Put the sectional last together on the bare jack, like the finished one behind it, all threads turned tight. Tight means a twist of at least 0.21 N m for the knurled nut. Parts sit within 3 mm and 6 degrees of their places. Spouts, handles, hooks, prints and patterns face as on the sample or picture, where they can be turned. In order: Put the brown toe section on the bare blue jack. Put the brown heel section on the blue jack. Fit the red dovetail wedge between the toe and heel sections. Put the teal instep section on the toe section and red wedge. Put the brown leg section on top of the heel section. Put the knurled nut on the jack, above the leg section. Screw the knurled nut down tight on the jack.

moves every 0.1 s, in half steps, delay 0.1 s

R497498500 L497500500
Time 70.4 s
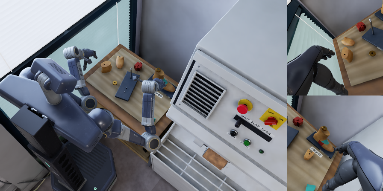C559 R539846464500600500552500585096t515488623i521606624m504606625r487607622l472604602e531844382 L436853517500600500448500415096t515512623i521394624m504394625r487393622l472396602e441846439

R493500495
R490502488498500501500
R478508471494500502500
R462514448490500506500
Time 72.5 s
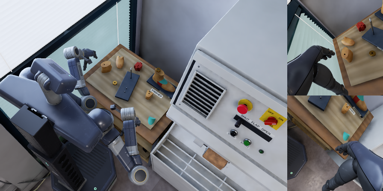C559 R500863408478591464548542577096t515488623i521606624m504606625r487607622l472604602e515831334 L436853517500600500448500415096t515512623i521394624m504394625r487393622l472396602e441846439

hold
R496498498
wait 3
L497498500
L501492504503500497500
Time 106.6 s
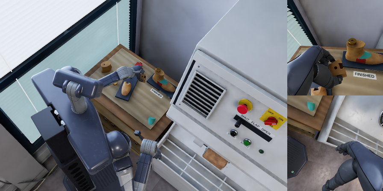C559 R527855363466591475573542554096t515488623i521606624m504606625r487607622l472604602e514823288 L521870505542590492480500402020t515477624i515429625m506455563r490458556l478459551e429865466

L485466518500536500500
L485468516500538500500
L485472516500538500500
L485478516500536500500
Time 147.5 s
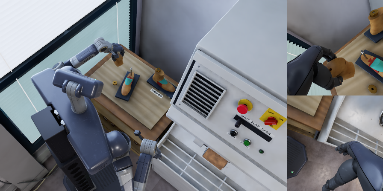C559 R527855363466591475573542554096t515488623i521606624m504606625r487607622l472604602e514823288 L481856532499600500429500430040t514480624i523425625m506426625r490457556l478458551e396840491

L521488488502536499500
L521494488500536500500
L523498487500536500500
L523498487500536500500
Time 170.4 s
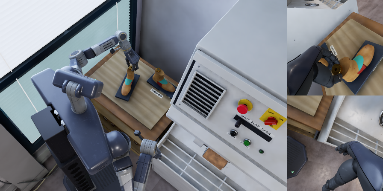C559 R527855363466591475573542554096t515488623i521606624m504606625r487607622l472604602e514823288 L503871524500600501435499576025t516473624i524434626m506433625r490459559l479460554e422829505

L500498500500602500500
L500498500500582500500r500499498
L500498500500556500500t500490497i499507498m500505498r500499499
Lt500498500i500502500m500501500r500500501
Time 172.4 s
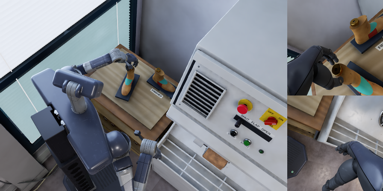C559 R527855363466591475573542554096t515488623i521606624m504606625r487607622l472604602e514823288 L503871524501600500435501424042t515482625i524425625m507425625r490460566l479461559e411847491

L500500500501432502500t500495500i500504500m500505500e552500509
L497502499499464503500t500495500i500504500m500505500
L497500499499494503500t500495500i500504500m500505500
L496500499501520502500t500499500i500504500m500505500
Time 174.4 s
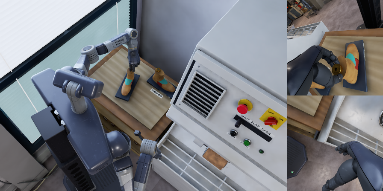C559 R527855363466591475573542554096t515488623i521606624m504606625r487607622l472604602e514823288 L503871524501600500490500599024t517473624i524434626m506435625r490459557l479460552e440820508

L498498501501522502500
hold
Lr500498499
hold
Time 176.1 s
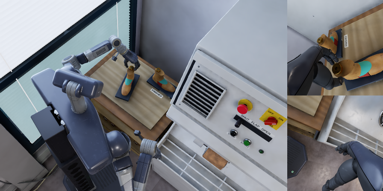C559 R527855363466591475573542554096t515488623i521606624m504606625r487607622l472604602e513823288 L503871525500600501403499526042t515482625i524425625m506425626r490460564l479461556e410836499

L499498498497402499500
L500498500500400500500l500500502
L499500498500396500500e542526491
L499500498500396500500t500495500i500503501m500505500
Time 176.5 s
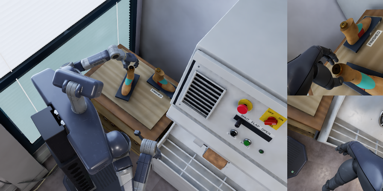C559 R527855363466591475573542554096t515488623i521606624m504606625r487607622l472604602e514823288 L503871524500600500418500443042t515482625i524425625m506425626r490460566l478461559e409844493

L498500501500414500500i500504501m500506500
L498500501501440502500t500495500i500505500m500506499l501500500
L497500499501470502500t499495500i500507500m500506500
L497500499501498502500t499495500i500507500m501506500
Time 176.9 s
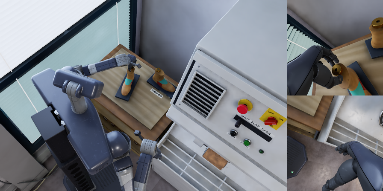C559 R527855363466591475573542554096t515488623i521606624m504606625r487607622l472604602e514823288 L503871524501600501468501405033t516477625i524428626m506430626r490460566l478461560e420848492

L497500499499524503500t500500499i500506500m501505500e481492505
L497500499498544501500i500507499m500500499
L497500499500572500500t500494499i499503499m500503499
L497500499500596500500t500487498i499505499m500506498r500500498l500500498e438478505
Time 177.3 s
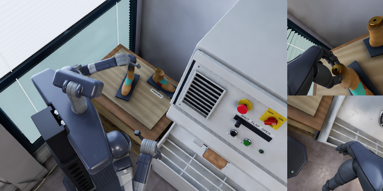C559 R527855363466591475573542554096t515488623i521606624m504606625r487607622l472604602e514823288 L503871524500600500459500409027t515476624i524435626m507434626r490460566l479461560e417847492

L497500499500604500500t501481496i499507498m500509497r500500497
L497500499500602500500t501481495i499509497m499509496r500500497l501500497
L497500499500600500500m499510496r500500497
L498500501499598498500r500500497l501500498
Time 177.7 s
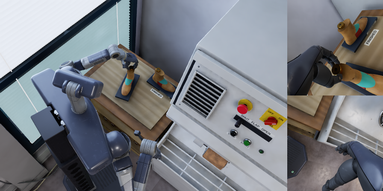C559 R527855363466591475573542554096t515488623i521606624m504606625r487607622l472604602e514823288 L503871524499600500406500466024t516474624i524435626m506434625r490460564l479461557e407841495

L498500501499602498500t500483495m500509497r500500497l500500498
L498498501500606500500
L498498501500608500500r500500497l500500498e580448544
L500500500500610500500
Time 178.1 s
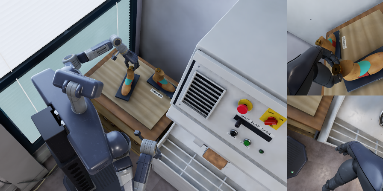C559 R527855363466591475573542554096t515488623i521606624m504606625r487607622l472604602e514823288 L503871524500600501409499541024t516473624i524435625m506435625r490460560l479461555e414833502

L500500500500610500500i498510497r500499498l500499498
L500498500500610500500
L500498500500596500500e602448506
L500498500500574500500t499484496r500499499l500499499
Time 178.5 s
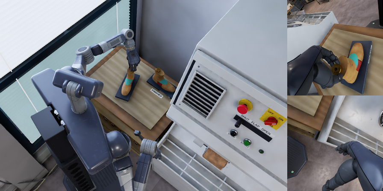C559 R527855363466591475573542554096t515488623i521606624m504606625r487607622l472604602e514823288 L503871524500600501469499595024t516473624i524435625m506434625r491460558l479460552e436821508

L500498500500542500500t499492499i499505499m500504499
L500498500500512500500t500501500i500499500m500499500r500501500l500501500
L500498500500486500500t500501500i500498500m500498500r500501501l500501501
L500498500500468500500t500503500i500498500m500498500
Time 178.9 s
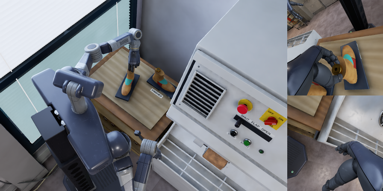C559 R527855363466591475573542554096t515488623i521606624m504606625r487607622l472604602e514823288 L503871524500600500503500600026t516474625i524434626m506433626r491459557l478459552e446816508

L497500499500442500500t500504500i500497500m500497500
L497500499500412500500t500507500i499492500m500492500r500500502l500500502e408540499
L497498499500396500500t499505500i499492500r500501503l501501504
L497498497499392498500i499496500m500496500r499499504l500500503e394550477
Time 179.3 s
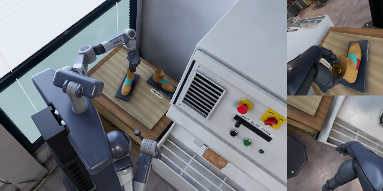C559 R527855363466591475573542554096t515488623i521606624m504606625r487607622l472604602e514823288 L503871525500600501460499591035t516479625i524429626m506428626r491460559l478460553e433822508

L497498497499392498500r499500504l500500503
L499498498499392498500r500499503l500500503
L501500497499394498500r500500502l500500502
L501500496499398498500r500500502e465552455
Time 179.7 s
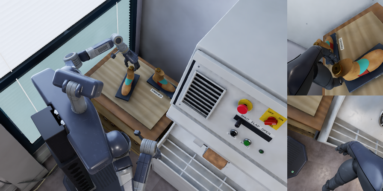C559 R527855363466591475573542554096t515488623i521606624m504606625r487607622l472604602e513823288 L503871525500600501405500532042t515482625i523424626m506424626r490460564l478460558e412833502

L499498496500402500500r500500502l501500501
L499496498500402500500
L500498500500400500500
L500500500500396500500
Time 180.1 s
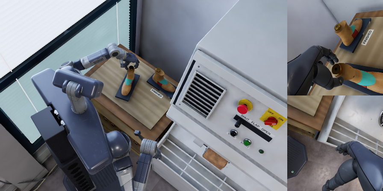C559 R527855363466591475573542554096t515488623i521606624m504606625r487607622l472604602e514823288 L503871524500600500410500457043t515482625i523424626m506424626r490460566l479460559e407843493

L498500501500398500500t500495500i500506500m500506500
L499500498500418500500
L499500498501446502500t500495500i500506500m500506500
Lt500495500i500507500m500506500
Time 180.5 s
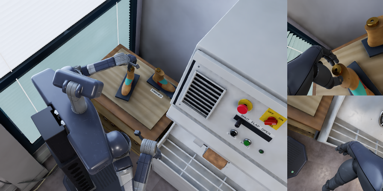C559 R527855363466591475573542554096t515488623i521606624m504606625r487607622l472604602e514823288 L503871524501600500461501408034t515478625i523429626m506429626r490460566l479460559e419849491

L496500499501504502500t500495500i500507500m500506500e496494506
L496500499500526500500t500500499i500507499m500507499e476492504
L497500499498548501500t500495499i500504499m500503499
L497502499499578503500t499488497i499506498m500505497r500500498l500500498
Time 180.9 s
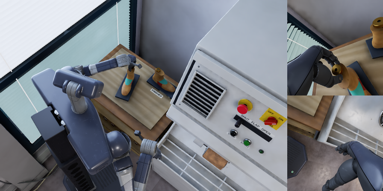C559 R527855363466591475573542554096t515488623i521606624m504606625r487607622l472604602e514823288 L503871524501600501462501407027t516476625i524435626m506434626r490460566l479460559e419848492

L497502497500600500500t500481495i499508497m500507496r500500497
L497500499500604500500t500481495i499509497m500508497r500500497l500500497e450466514
L498500501500602500500r500500497
L498500501499600498500t500483496r500500497l501499498
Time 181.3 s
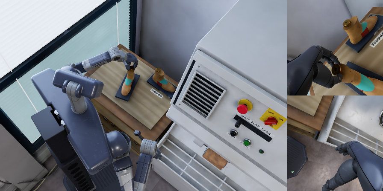C559 R527855363466591475573542554096t515488623i521606624m504606625r487607622l472604602e513823288 L503871524500600500418500443024t516474624i524435625m506434625r490460564l479460557e408843493

L498498501499600498500r500500497l501499498
L498500501500602500500r500500497l500499498
L498500501500606500500
L498500501499610498500r500499497l500500498
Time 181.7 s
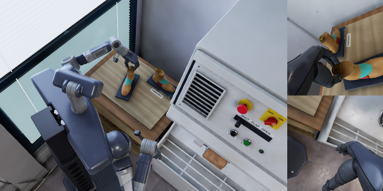C559 R527855363466591475573542554096t515488623i521606624m504606625r487607622l472604602e513823288 L503871524499600501403499526024t516474624i524436625m507435625r490460560l479459554e412835500

L498500501499610498500e595444538
L498500501500610500500l500499498
L500500500500608500500r499499499
L500498500500592500500
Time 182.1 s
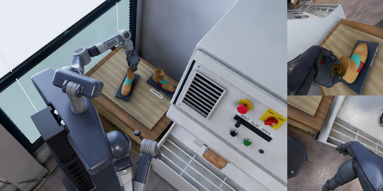C559 R527855363466591475573542554096t515488623i521606624m504606625r487607622l472604602e513823288 L503871524500600501445499583024t516473624i525435625m507434626r490459557l479459552e431824508

L500498500500568500500
L500498500500540500500r500498499
hold
hold
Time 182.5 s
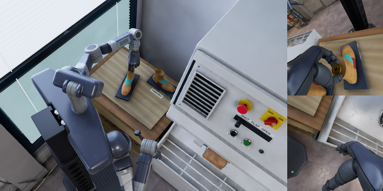C559 R527855363466591475573542554096t515488623i521606624m504606625r487607622l472604602e513823288 L503871524500600500504500600024t516473624i525435625m507434626r490458556l478458551e447817508

L500498500500496500500t500486496i498508498m499508497
L500498500500490500500t500494499i499503499m500503499
L500498500499476498500t500501500i500499500m500499500e477504506
L500500500499458498500t500502500i500499500m500498500
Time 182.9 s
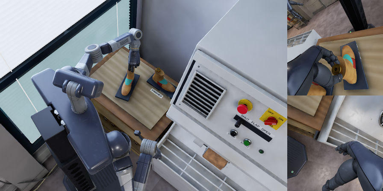C559 R527855363466591475573542554096t515488623i521606624m504606625r487607622l472604602e513823288 L503871524500600501502499600025t516474624i524434626m506434626r490457556l478458551e446817508

L499500498499430498500t500503500i500498500m500498500
L499500498499404498500t500504500i500497500m500497500e400548494
L497498499500392500500t500507500i500491500m500492500r500500503l501502502
L497498499500392500500t499505500i499493500m500494500r500502506l500501503
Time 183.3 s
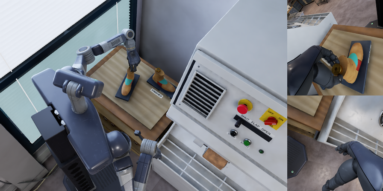C559 R527855363466591475573542554096t515488623i521606624m504606625r487607622l472604602e514823288 L503872524500600501462499592030t516476624i525432626m506431626r490457556l478458551e431824508

L497498499499392498500r500504505l500502506e411550464
L499498496499392498500r500502505
L501498496499396498500r500499503l500500503e448546457
L501498497499400498500r500499503l501500502e477552453
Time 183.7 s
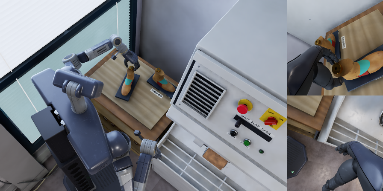C559 R527855363466591475573542554096t515488623i521606624m504606625r487607622l472604602e514823288 L503872525500600501403499524042t515482624i524424626m506425626r490460562l478461557e411835500

L499498498500402500500r500500502
L499498498500402500500
L499500498500398500500r500501501l500500501
L499500498500394500500t500499500i500502500m500502500
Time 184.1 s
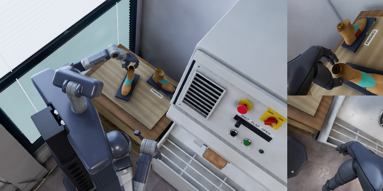C559 R527855363466591475573542554096t515488623i521606624m504606625r487607622l472604602e514823288 L503871524500600500413500450043t515482624i524424626m506425626r490459565l479461559e408845492

L500500500500406500500t500495500i500506500m500506500
L500500500501428502500t500495500i500506500e556504507
L497500499501458502500t500495500i500507500m500506500
L497500499501488502500t500496500i500507500m500506500
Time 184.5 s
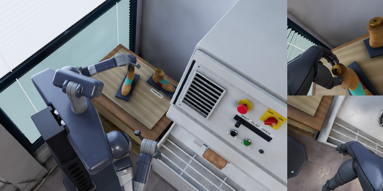C559 R527855363466591475573542554096t515488623i521606624m504606625r487607622l472604602e514823288 L503871524501600500465501406034t515478625i524429626m506430626r490460566l479461560e420849490

L497500499499514503500t500496500i500507500m500506500
L497500499498534501500t499500500i500507500
L497502499500560500500t500495499i500503499m500503498e453492500
L497502497501590502500t500488497i499506498m500506497r500499498l500500498
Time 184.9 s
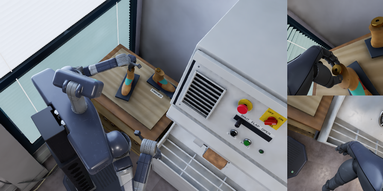C559 R527855363466591475573542554096t515488623i521606624m504606625r487607622l472604602e513823288 L503871524501600500459500409027t516476625i524435627m506434627r490460566l479461560e419849490

L497500497500602500500t501481495i498508497m499508496r500500497l501500497
L497500499500602500500i498509497r500500497
L496500499500600500500r500500497l501499498
L496500501500600500500t500484496r500500497l500500498
